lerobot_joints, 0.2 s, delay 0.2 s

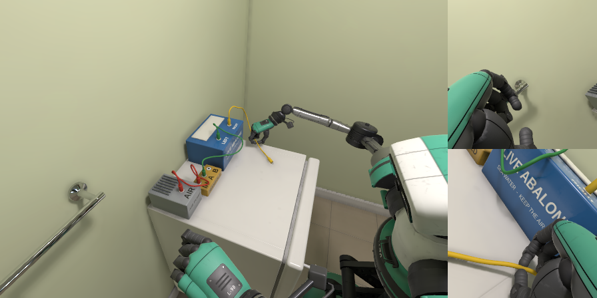R joints 68 77 -41 78 110 -58 -39, 609 -461 867, 17 12 -98, 85 48 21, 0, tips 18 36 107, 19 53 109, 6 45 63, -10 43 56, -22 42 51. L joints 104 81 -53 114 88 -46 15, 579 264 1142, 59 -27 -76, -69 32 -65, 14, tips 17 -27 107, 17 -67 108, 6 -43 74, -10 -41 66, -21 -39 60. Torso joints 128. Base. Camera 463 426 1553, 26 -73 -63, -95 -33 -1
{"right_j1.pos": 67.6, "right_j2.pos": 77.1, "right_j3.pos": -41.4, "right_j4.pos": 78.2, "right_j5.pos": 109.8, "right_j6.pos": -58.2, "right_j7.pos": -39.0, "right_grip.pos": 0, "right_thumb_x.pos": 17.8, "right_thumb_y.pos": 36.2, "right_thumb_z.pos": 106.9, "right_index_x.pos": 18.8, "right_index_y.pos": 52.8, "right_index_z.pos": 108.7, "right_middle_x.pos": 6.2, "right_middle_y.pos": 45.0, "right_middle_z.pos": 62.6, "right_ring_x.pos": -9.9, "right_ring_y.pos": 42.6, "right_ring_z.pos": 55.7, "right_little_x.pos": -21.9, "right_little_y.pos": 41.7, "right_little_z.pos": 50.6, "left_j1.pos": 104.4, "left_j2.pos": 81.1, "left_j3.pos": -52.9, "left_j4.pos": 113.8, "left_j5.pos": 88.3, "left_j6.pos": -45.8, "left_j7.pos": 14.9, "left_grip.pos": 14, "left_thumb_x.pos": 17.4, "left_thumb_y.pos": -26.5, "left_thumb_z.pos": 106.8, "left_index_x.pos": 17.3, "left_index_y.pos": -67.3, "left_index_z.pos": 107.7, "left_middle_x.pos": 6.0, "left_middle_y.pos": -43.2, "left_middle_z.pos": 74.1, "left_ring_x.pos": -10.0, "left_ring_y.pos": -40.5, "left_ring_z.pos": 65.8, "left_little_x.pos": -21.4, "left_little_y.pos": -39.3, "left_little_z.pos": 59.6, "t1.pos": 127.6, "forward.pos": 0.0, "left.pos": 0.0, "turn_left.pos": 0.0}

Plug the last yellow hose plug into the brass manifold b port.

{"right_j1.pos": 71.1, "right_j2.pos": 73.4, "right_j3.pos": -43.9, "right_j4.pos": 77.7, "right_j5.pos": 107.2, "right_j6.pos": -65.1, "right_j7.pos": -36.5, "right_grip.pos": 0, "right_thumb_x.pos": 18.4, "right_thumb_y.pos": 42.6, "right_thumb_z.pos": 103.9, "right_index_x.pos": 19.9, "right_index_y.pos": 46.4, "right_index_z.pos": 105.3, "right_middle_x.pos": 6.2, "right_middle_y.pos": 44.7, "right_middle_z.pos": 63.2, "right_ring_x.pos": -10.0, "right_ring_y.pos": 42.8, "right_ring_z.pos": 55.5, "right_little_x.pos": -21.5, "right_little_y.pos": 41.4, "right_little_z.pos": 51.2, "left_j1.pos": 104.4, "left_j2.pos": 81.1, "left_j3.pos": -52.9, "left_j4.pos": 113.8, "left_j5.pos": 88.4, "left_j6.pos": -45.8, "left_j7.pos": 14.9, "left_grip.pos": 15, "left_thumb_x.pos": 17.1, "left_thumb_y.pos": -25.8, "left_thumb_z.pos": 106.4, "left_index_x.pos": 17.3, "left_index_y.pos": -67.0, "left_index_z.pos": 107.7, "left_middle_x.pos": 5.8, "left_middle_y.pos": -43.4, "left_middle_z.pos": 74.3, "left_ring_x.pos": -10.1, "left_ring_y.pos": -40.6, "left_ring_z.pos": 66.0, "left_little_x.pos": -20.8, "left_little_y.pos": -39.3, "left_little_z.pos": 58.9, "t1.pos": 127.4, "forward.pos": 0.0, "left.pos": 0.0, "turn_left.pos": 0.0}
